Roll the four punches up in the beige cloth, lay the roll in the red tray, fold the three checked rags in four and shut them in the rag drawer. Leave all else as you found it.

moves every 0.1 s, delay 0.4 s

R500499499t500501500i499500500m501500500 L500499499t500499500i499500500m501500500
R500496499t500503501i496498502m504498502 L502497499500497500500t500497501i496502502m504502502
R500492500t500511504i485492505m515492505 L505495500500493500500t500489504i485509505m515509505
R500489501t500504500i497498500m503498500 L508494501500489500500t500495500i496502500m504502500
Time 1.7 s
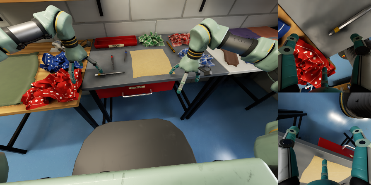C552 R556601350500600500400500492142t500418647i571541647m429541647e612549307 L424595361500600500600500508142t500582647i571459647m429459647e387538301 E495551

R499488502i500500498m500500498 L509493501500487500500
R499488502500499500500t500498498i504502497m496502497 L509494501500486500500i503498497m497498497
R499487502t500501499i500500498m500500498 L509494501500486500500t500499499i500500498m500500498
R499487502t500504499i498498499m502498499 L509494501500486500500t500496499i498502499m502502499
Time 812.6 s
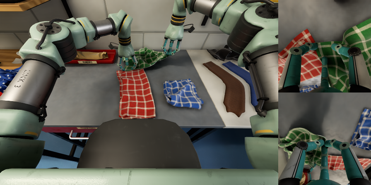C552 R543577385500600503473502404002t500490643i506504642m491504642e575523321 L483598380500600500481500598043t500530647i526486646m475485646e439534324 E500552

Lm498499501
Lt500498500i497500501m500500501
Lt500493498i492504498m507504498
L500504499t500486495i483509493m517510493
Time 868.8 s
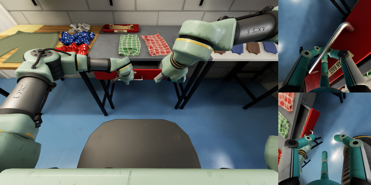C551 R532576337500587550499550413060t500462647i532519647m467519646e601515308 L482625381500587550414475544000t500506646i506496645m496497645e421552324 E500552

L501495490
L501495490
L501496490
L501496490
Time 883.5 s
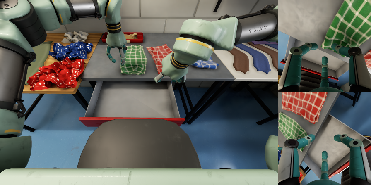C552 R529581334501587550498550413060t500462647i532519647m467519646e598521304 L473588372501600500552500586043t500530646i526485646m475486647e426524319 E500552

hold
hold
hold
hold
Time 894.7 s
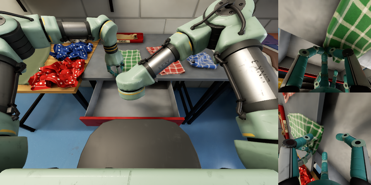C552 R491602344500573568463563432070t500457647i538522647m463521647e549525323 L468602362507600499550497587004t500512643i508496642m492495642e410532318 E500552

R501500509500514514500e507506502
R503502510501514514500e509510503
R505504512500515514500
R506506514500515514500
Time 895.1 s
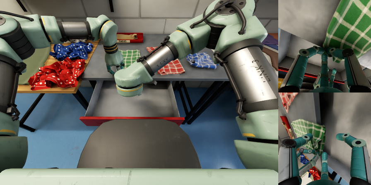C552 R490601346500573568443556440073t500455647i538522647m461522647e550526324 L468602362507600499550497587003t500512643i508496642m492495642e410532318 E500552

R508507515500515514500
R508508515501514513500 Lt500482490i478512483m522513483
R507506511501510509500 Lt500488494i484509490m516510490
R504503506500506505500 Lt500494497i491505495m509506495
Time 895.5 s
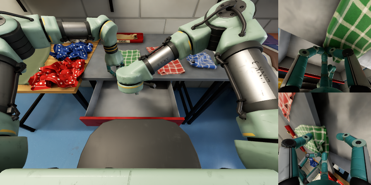C552 R490602350499573568426545451073t500455647i539522647m461522647e553529325 L468602362507600499550497587004t500512643i508496642m492495642e410532318 E500552

Lt500493497
Lt500492496i489505494m510506494
Lt500491496i489506494m511506494
Lt500490495i488506493m512507493
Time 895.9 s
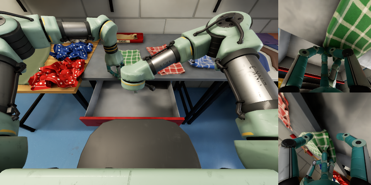C552 R493604355500573569414535463073t500455647i539522647m461522647e557535326 L468602362507600499550497587004t500512644i508496643m492495642e410532318 E500552

Lt500489495i487507492m513507492
R501499499 Li486507491m514508491
Lt500488494i485508491
R502499499 Lt500487493i485508490m515509490
Li484509490m516509490
Lt500486493i483509489m516510489
Lm517510489
Lt500485492i482510488m518510488
Lt500484491i481510487m519511487
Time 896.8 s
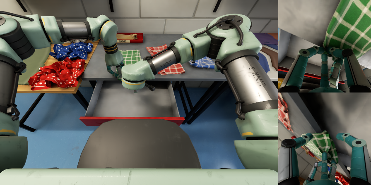C552 R493605355500573568413534463073t500455647i539522647m461522647e557535326 L468602362507600499550497587004t500512644i508496643m492495643e410532318 E500552

Rt500497500i502502500m498501500 L500498499500500499500i480511486m520512486
R500499500501501500500 L499498499500500497500t500483490
R499499501501502500500t500495500i504503500m496502500 L498498499500500495500i479511485m521512485
R498499502501503500500 L498499499500500494500t500482489i479512484m521512484
R498499502500503500500t500496500i505502500m496503500 L498499499500500494500t500481489i478512484m522513484
R499500503500503500500 L499499499499500495500i477512483m522513483
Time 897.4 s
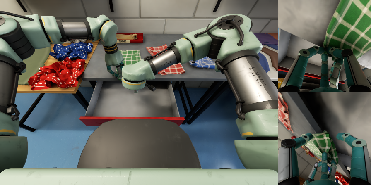C552 R493605355500573568413534464077t500453647i540523647m460523647e557535326 L468602362508600499550497587004t500512645i508496643m492495643e409532318 E500552

R499500505t500496500i504502500m496503500 L499498499499500495500t500480488i477512482m523513482
R500500506 L500498500500501496500i476513482m524514482
R500500507501501500500t500495500i504503500m495502500 L500498500500501497500i476513481m524514481
R499500507i503502500 L500499499500500498500t500479487m525514480
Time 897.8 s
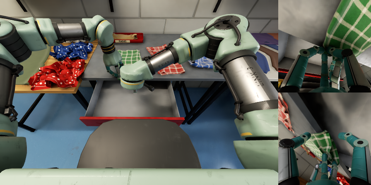C552 R493605356502573569412534467086t500449647i544525647m456526647e555535326 L467602362514599499550494587004t500512645i508496643m492495643e406534317 E500552

R499501508t500497500i503502500m497501500 Li475514480m525515480
R499502510 Lt500478486i474514479m526515479
R500502512t500498500i502501500m499501500 Lm526515478
R500502513 Lt500477485i474514478m527516478
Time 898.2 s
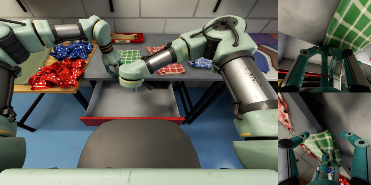C552 R492605359504572569412535468095t500444647i548528647m452528647e555536326 L467602362518598498550492586004t500512645i508496643m492495643e404536316 E500552

R500501513 Lm527516477
R500500513
R501499512
R501497510
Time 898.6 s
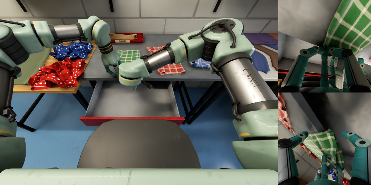C552 R492606363504572569412535468099t500442647i550529647m450529647e555538326 L467602362519598498549492587003t500512644i508497643m492495643e404536316 E500552

R501495506t500503500i498498500m502499500
R501494503t500507500i493496500m507496500 L501498499
R501493500t500502500i498499500m501499500
R501492498t500508500i491495500m509495500
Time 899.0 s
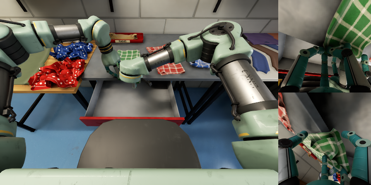C552 R492607367504572569412535468100t500442647i550529647m450529647e555539326 L467602362519598498549492587003t500512644i508497643m492495643e404536316 E500552

R502491497t500499500i501500500m500500499
R502491497t500501499i494497499m506497499
R502491497t500509499i485491498m514492498
R501492497t500501500i500501500m499500500
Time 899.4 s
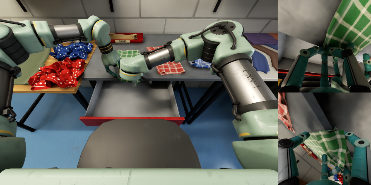C552 R492605368504572569412535468090t500447647i546526647m454527647e556538326 L467602362519598498549492587003t500512644i508497643m492495643e404536316 E500552

R501493497t500501500i499499500m501499500
R501493497t500498500i504503500m494503501
R502494496t500503500i499500500m500500501
R502494496
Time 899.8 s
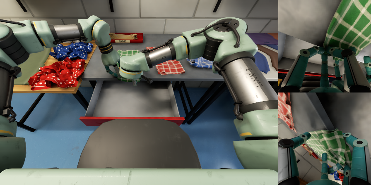C552 R492603367504572569412535468073t500453647i539522646m464521646e556536326 L467602362519598498549492587003t500512644i508497643m492495643e404536316 E500552

R502495495t500505500i497498500m503498500
R502495495t500507499i491494499m510495498
R502496495t500503500i498498500m502499500
Rt500508499i490494499m510494498
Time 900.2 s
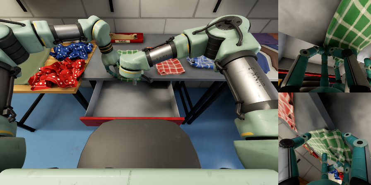C552 R492601366504572569412535468078t500453647i540524646m459523647e557535326 L467602362519598498549492587003t500512644i508497643m492495643e404536316 E500552

Rt500499501i502501501m497502501
Rt500498500
hold
Ri503502500
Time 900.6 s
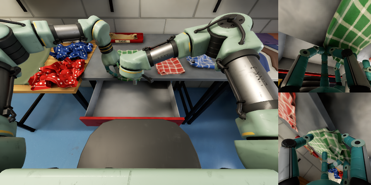C552 R493600365503572569412535468065t500459646i535520646m465520646e557534326 L467602362519598498549492587003t500512644i508497643m492495643e404536316 E500552

hold
R500499499t500502500i496498499m503498499
R500499498t500507499i490494498m509495498
R500499497499501500500t500501500i498499500m502499500
Rt500509499i490494498m511493498
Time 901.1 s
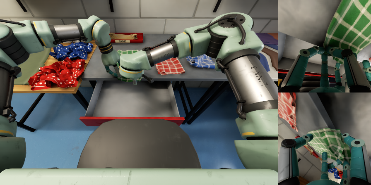C552 R493600365504572569412535468070t500457646i537522647m463522647e557534325 L467602362519598498549492587003t500512644i508497643m492495643e404536316 E500552

R500499497t500501501i501500501m500500501
R501500497t500505499i494497499m506496499
R501500497t500501501i501501501m499501501
R501500497t500504499i495498499m505497499
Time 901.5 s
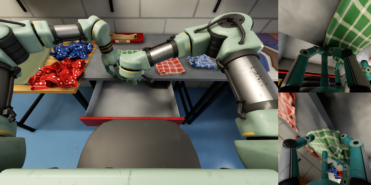C552 R493600364504573569411534469058t500461646i531518646m468519646e557534325 L467602362519598498549492587003t500512644i508497643m492495643e404536316 E500552

R500500497t500501501i500500501m500500501
R500500496t500504499i494497499m506497499
Rt500511497i486492495m514492495
R501500496t500501500i499499500m501499500
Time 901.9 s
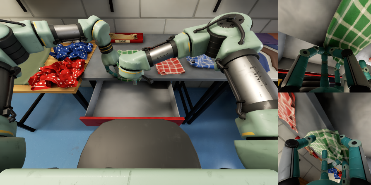C552 R493600364504573568411534469050t500466646i528516646m472516646e556534326 L467602362519598498549492587003t500512644i508497643m492495643e404536316 E500552

Rt500507499i492495498m508495498
R501500496t500498502i505503503m495503503
Rt500502501i501501502m499501502
R500500496t500501500i499499500m501499500
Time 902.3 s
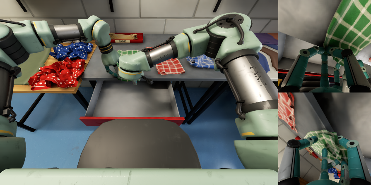C552 R492601363504573568411534469031t500473644i519511643m481511644e556534326 L467602362519598498549492587003t500512644i508497643m492495643e404536316 E500552

R500500497t500509497i488493495m512493495
R500500496t500504501i499499501m501499501
R501500496t500505499i495497498m505497498
R501501496t500497502i504502503m496502503
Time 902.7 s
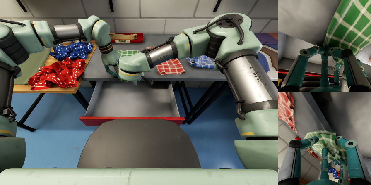C552 R493601362504573568411534469034t500474646i521512646m479512646e556534326 L467602362519598498549492587003t500512644i508497643m492495643e404536316 E500552

R501501496t500503501i499499502m501500502
R500501496t500502501i500500502m500500502
R500501496t500504501i497498501m503498501
R500501496t500502499i497499499m503498499
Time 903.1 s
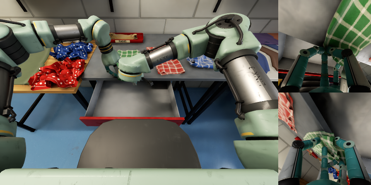C552 R492602361504573569411534469021t500479645i515509644m485509644e556534326 L467602362519598498549492587003t500512644i508497643m492495643e404536316 E500552

Rt500510496i488493494m512493494
R501501497t500503500i498499500m502499500
R501501496t500502501i498499501m502499501
R501501496t500501502
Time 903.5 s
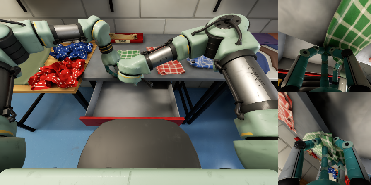C552 R492602360504573568411534469018t500482647i515508647m486508647e555535326 L467602362519598498549492587003t500512644i508497643m492495643e404536316 E500552

R500501496t500503501i498499501m503499501
R500501496t500504500i497498500m504498500
Rt500505500i496498500m504498500
R501500497t500506500i495497500m505497500
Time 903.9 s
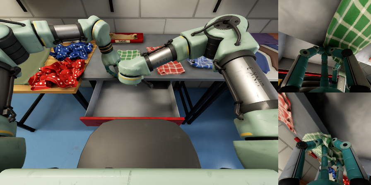C552 R492603359504573568411534469010t500486646i511506646m489506646e555535326 L467602362519598498549492587003t500512644i508497643m492495643e404536316 E500552

Rm505497499
Rt500507499i493496499m507497499
Rt500508499i497497498m508496499
Rt500504498
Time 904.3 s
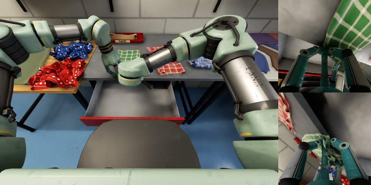C552 R492604358504573568411534469005t500490647i510506648m491505648e555535326 L467602362519598498549492587003t500512644i508497643m492495643e404536316 E500552

Rt500513493i481488489m517491489
Rt500523485i467480476m529484476
Rt500531478i459476463m537480463
hold
